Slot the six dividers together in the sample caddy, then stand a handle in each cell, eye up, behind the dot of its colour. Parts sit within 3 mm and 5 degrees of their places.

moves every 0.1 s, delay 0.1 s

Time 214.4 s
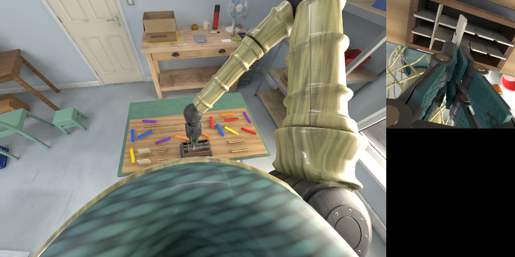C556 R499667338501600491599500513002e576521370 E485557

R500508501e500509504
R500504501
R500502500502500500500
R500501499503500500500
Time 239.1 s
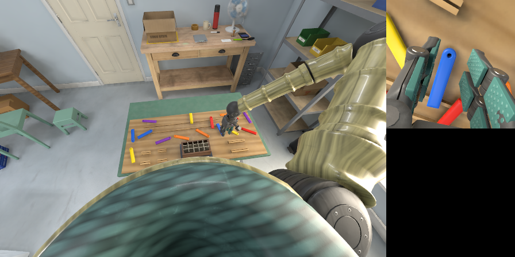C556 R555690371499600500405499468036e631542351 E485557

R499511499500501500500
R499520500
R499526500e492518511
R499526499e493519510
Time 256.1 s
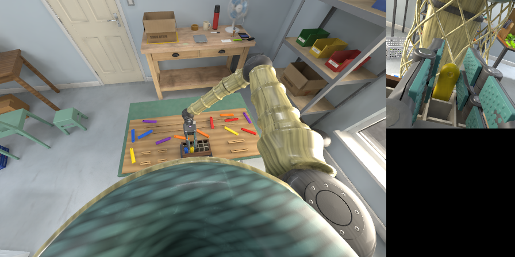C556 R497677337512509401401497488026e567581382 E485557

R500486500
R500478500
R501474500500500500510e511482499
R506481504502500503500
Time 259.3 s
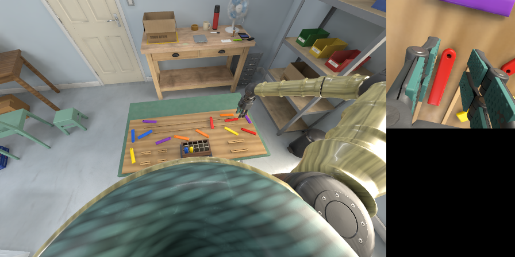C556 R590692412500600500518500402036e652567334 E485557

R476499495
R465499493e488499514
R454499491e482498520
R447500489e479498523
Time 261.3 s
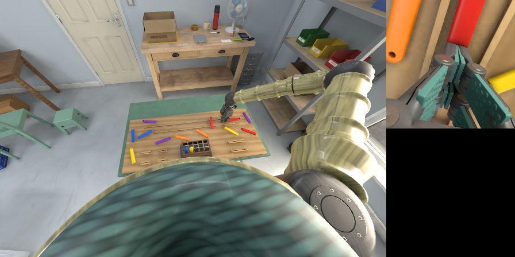C556 R561705406500600500518500402000e635570352 E485557

R500478499
R500472499500500500536
R506475501e511491489
R515483503e513497487
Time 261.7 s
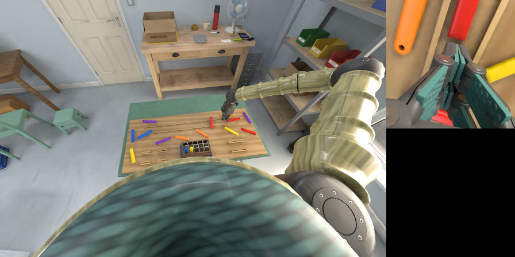C556 R561697406499600500518500402000e637566349 E485557

R528492505e516501484
R540498507e521502479
R546501508e520505479
R548500508
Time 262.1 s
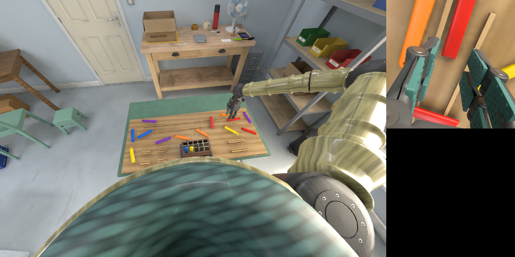C556 R572691408499600500518500402036e645565342 E485557

R544499508
R537499507
R525500504
R512500502
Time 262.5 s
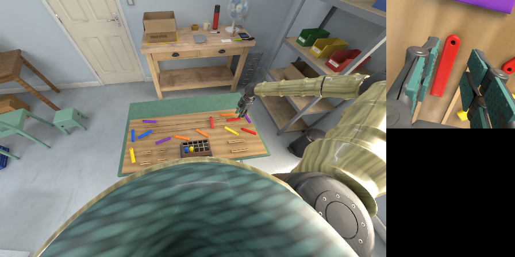C556 R592692412499600500518500402036e652566333 E485557

R503499501
hold
hold
hold
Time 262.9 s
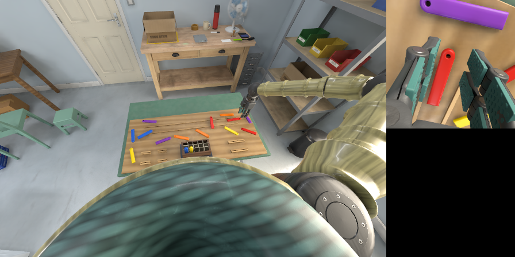C556 R595692412499600500518500402036e653566332 E485557

hold
R499498500
hold
hold
hold
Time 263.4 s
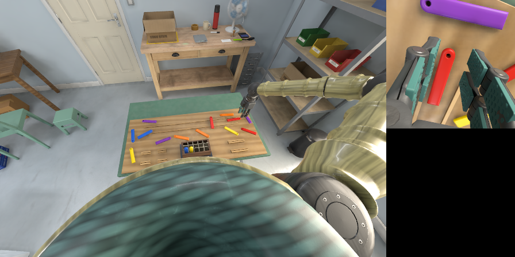C556 R595691412500600500518500402036e653566332 E485557

R499505500
R499511500
R499519499e495509507
R499525499
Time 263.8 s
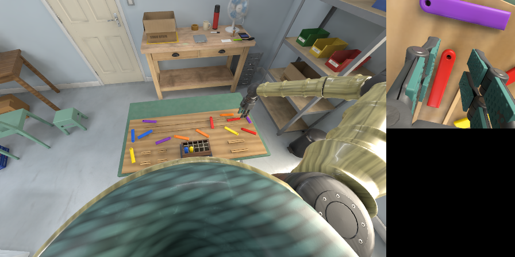C556 R595694413499600500518500402036e652567333 E485557

R499524499
R499519500
R499510499
R499502499
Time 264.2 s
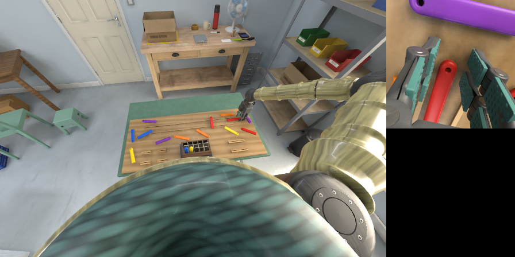C556 R595704412500600499518500402036e649570337 E485557

hold
hold
R500501500500500500464
hold
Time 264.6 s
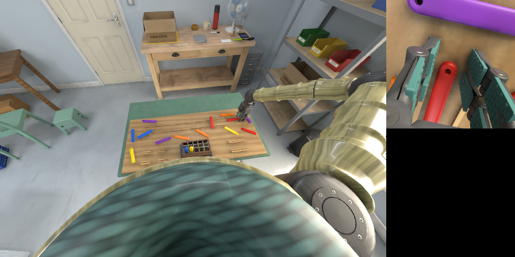C556 R595704412500600500518500402036e649570338 E485557

hold
hold
hold
hold
R499494500
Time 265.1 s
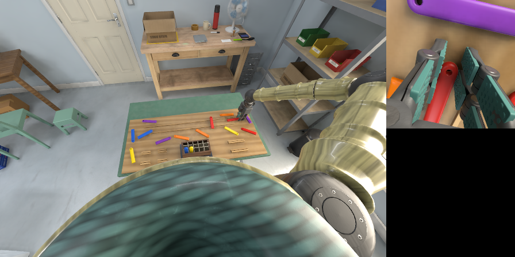C556 R595704412500600500518500402021e649570338 E485557

R499486500
R497475498499501499500
R492468494496504499500e506491492
R482469488491508498500e498492502
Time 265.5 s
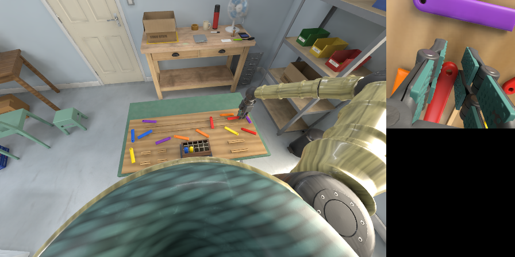C556 R594697412500600499517499401021e650568336 E485557

R472476481486513497500e489493513
R462480475482518494500
R455482469479521492500
R451481467477522490500
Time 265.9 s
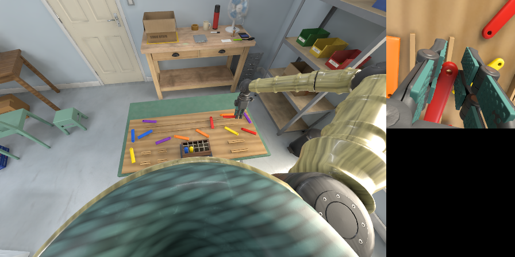C556 R581687403504597477494478403021e646564340 E485557

R450480467477522488500e462494535
R450479467477522486500e460497534
R451480466477521484500e456497534
R451480467477519482500e455498532
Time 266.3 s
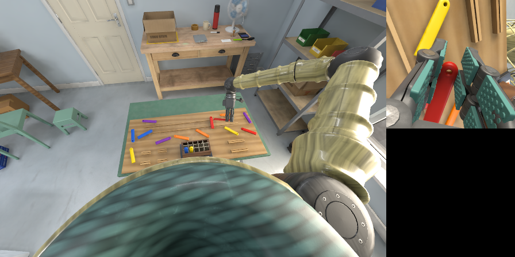C556 R560678389508583445458453422021e631561354 E485557

R450480467478518481500e455503530
R450480467478517479500e453502528
R451480467478515478500e452504526
R451480467479513477500e451506524
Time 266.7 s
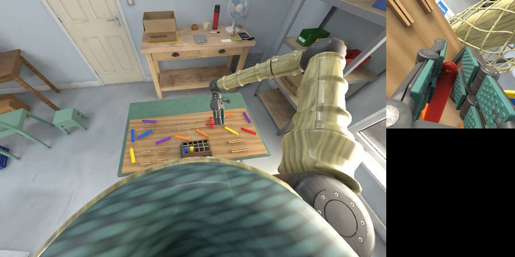C556 R539669375512558420427451453021e612560367 E485557

R450480467479511476500e450507522
R450480467479509475500e448508520
R451480468479508474500e449508517
R455482471481506476500e455508513
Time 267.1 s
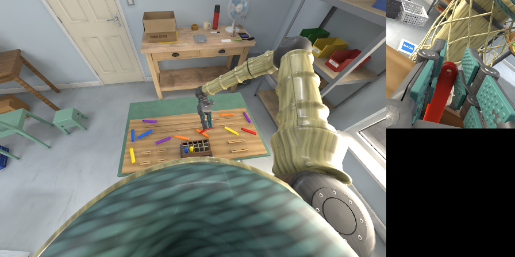C556 R518660361514526405407471478021e591562376 E485557

R462485475484503479500e460508510
R473489482488502485500e470508507
R483493489493501491500e484504503
R492497495497501496500
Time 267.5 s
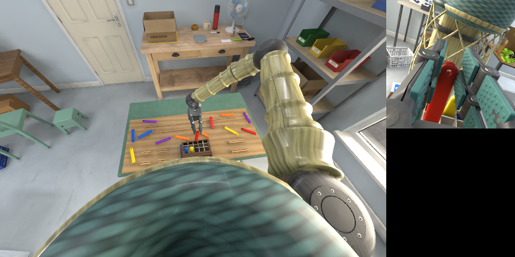C556 R504655352514502401401494486021e574566381 E485557

hold
hold
hold
hold
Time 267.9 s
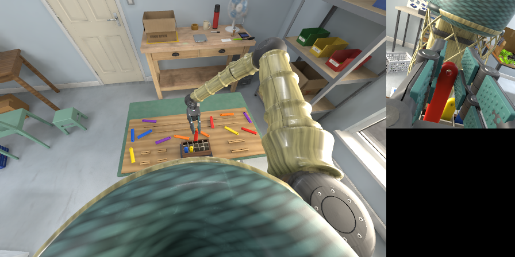C556 R503653351513500401401496487021e572565381 E485557

hold
R501500494
R502500487
R503500478
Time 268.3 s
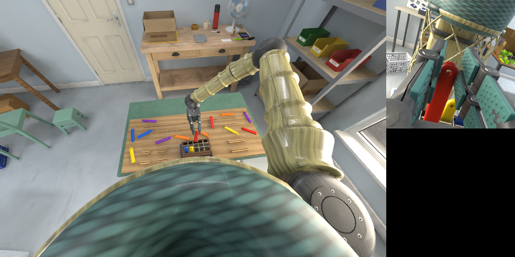C556 R503653349514500401401496486021e572565381 E485557

R503502472500500500500
R503510477
R502519486e499516501
R501527494e497522502
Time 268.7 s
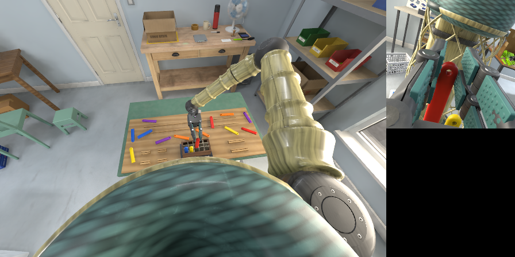C556 R505656340514500401401496486021e574565381 E485557

R500532499
R500533500
R500529499
R499522499
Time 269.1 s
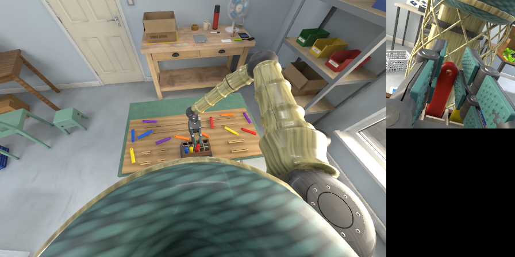C556 R505671339514499401401496486021e570576381 E485557

R499516500e496512500
R500508500e499507500
R500503499e500503500
Re499501500
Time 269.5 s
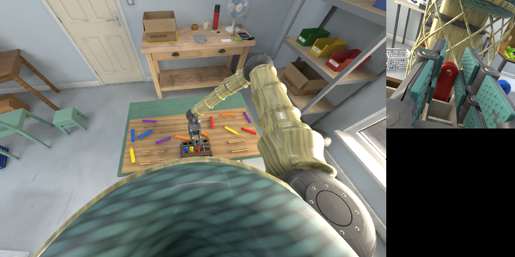C556 R505676339514500401401496486021e568580382 E485557

R499500500
hold
hold
R500500499500500500510
